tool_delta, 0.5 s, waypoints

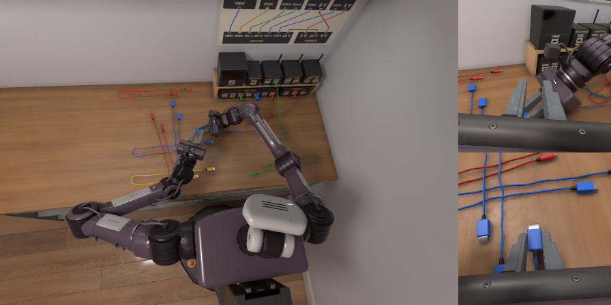R 0 1109 493, -71 70 -6, -9 0 100, 19. L -11 963 419, 25 21 95, 97 0 -26, 21. Base. Camera 1149, 12 94 32, 99 -12 0

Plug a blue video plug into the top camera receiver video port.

R480518412476500524481 L500501500 B500500500
